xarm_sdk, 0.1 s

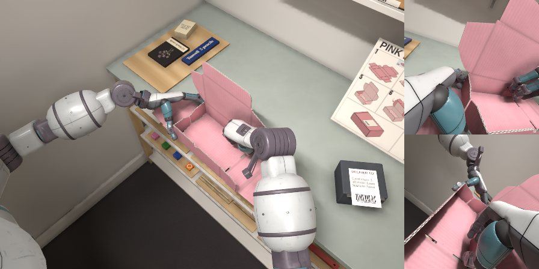R 790 102 851, 25 13 -96, 2 99 14, 31, tips 21 32 153, 30 83 154, 6 84 155. L 752 298 822, 2 -81 -59, -100 -2 0, 119, tips 21 20 147, 31 -147 141, 7 -144 144. Base. Camera 339 -284 1780, 35 45 -82, 72 -69 -7
right.set_servo_cartesian([790.5, 101.9, 851.1, 171.7, 14.1, 176.7])
right.set_gripper_position(220)
right.move_thumb(21.1, 32.4, 152.9)
right.move_index(29.7, 82.8, 154.4)
right.move_middle(6.1, 84.4, 154.9)
left.set_servo_cartesian([751.9, 298.3, 821.7, -180.0, -54.0, -88.8])
left.set_gripper_position(850)
left.move_thumb(21.2, 20.3, 146.7)
left.move_index(30.7, -146.8, 140.6)
left.move_middle(7.1, -144.5, 144.3)
base.move(0.0, 0.0, 0.0)

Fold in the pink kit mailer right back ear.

right.set_servo_cartesian([791.6, 101.9, 850.7, 171.6, 14.2, 176.6])
right.move_thumb(21.7, 33.0, 152.9)
right.move_index(29.8, 82.7, 154.5)
right.move_middle(6.0, 84.2, 154.9)
left.set_servo_cartesian([751.7, 297.8, 818.0, -180.6, -54.1, -88.6])
left.move_thumb(18.8, 11.8, 149.5)
left.move_index(29.2, -144.6, 141.9)
left.move_middle(6.0, -139.2, 146.2)
base.move(0.2, 0.0, 0.0)
